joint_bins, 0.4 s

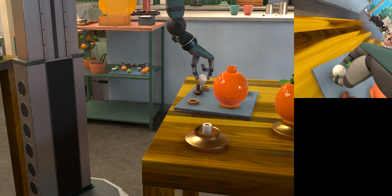R joints -49 88 87 -32 0, 394 403 64, 0 0 -100, 66 75 0, 17, tips 16 25 124, 16 69 125, 6 44 71. Torso joints 932. Camera 1203 -741 409, -67 68 -30, 71 70 -1

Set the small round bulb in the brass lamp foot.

128 126 130 128 128 6 128 128 128 128 127 128 128 128 126 128
